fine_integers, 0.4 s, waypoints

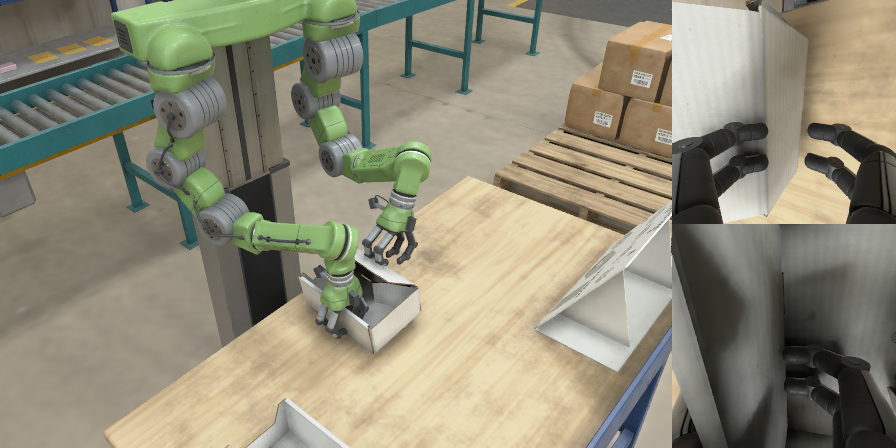R 397 -77 825, 0 1 -100, 0 100 1, 5, tips 18 -14 131, 18 6 129, -18 7 129, -18 -14 130. L 386 70 929, 1 -37 -93, -1 93 -37, 37, tips 18 30 130, 18 -23 127, -18 -23 127, -18 30 130. Base. Camera 1193 -728 1839, -64 52 -57, 66 75 -5
39747,-7695,82520,-78,-31414,-186,487,1791,-1446,13068,1842,640,12855,-1842,668,12860,-1842,-1409,13046,38555,7032,92874,-179,30786,-5854,3746,1821,3033,13029,1842,-2313,12673,-1842,-2347,12701,-1842,3041,13045,0,0,0

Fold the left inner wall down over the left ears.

39713,-7554,82296,-57,-31402,-61,0,1870,194,11971,1742,-1250,11871,-1942,-1394,11224,-1942,1249,11039,38525,5778,90981,-209,30972,-5135,5052,1819,3027,13028,1842,-3665,13228,-1842,-3668,13232,-1842,3043,13008,-19,4,1
